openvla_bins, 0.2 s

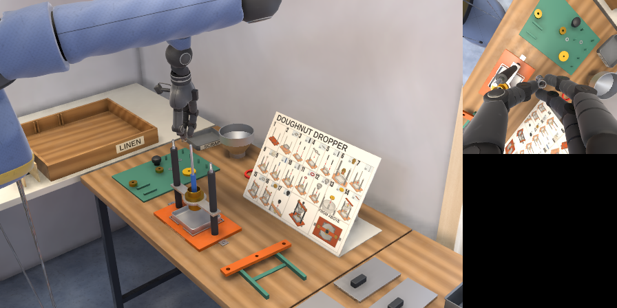R -144 -71 1786, 2 81 59, 31 -57 76, 1, tips 0 -14 175, 15 17 178, -15 2 175. Base. Camera 1036, -3 -88 -48

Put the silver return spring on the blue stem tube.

136 124 93 128 128 128 0 128 128 128 128 128 128 128 128 128 128 128 128
